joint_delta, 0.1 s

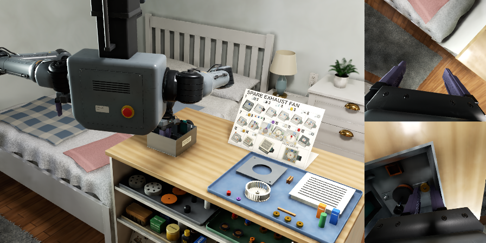R joints 80 20 -105 99 -72 -10 105, 410 -64 58, -3 2 -100, -89 46 4, 27. L joints 104 83 -111 128 -84 -3 -46, 331 401 181, 1 0 -100, 0 -100 0, 94. Torso joints 491. Base. Camera -1273 -488 1004, 88 18 -44, 20 -98 2

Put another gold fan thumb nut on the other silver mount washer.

R582500470548509561547500 L501500501501499501500500
